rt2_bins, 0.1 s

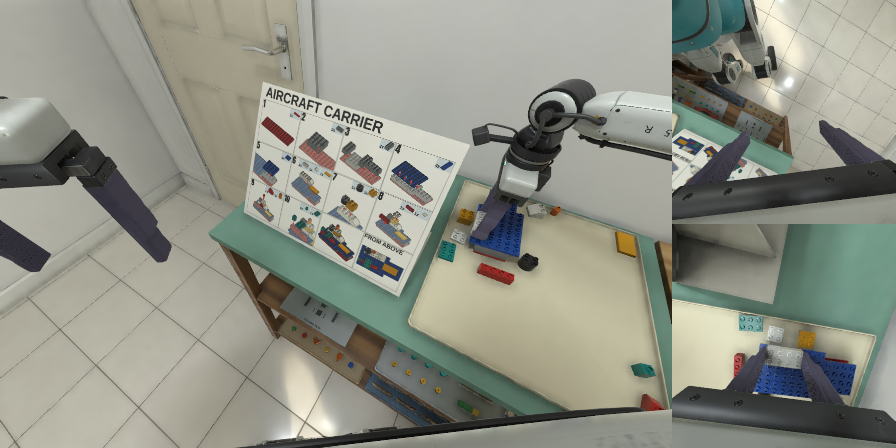R 490 -361 55, 1 0 -100, 83 -55 1, 62. L 338 251 243, 0 0 -100, 0 100 0, 128. Base. Camera 145 -6 498, 64 -6 -77, -9 -100 0

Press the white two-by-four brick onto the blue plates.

0 128 128 130 128 128 128 152 128 128 128 128 128 128 0 128 128 128
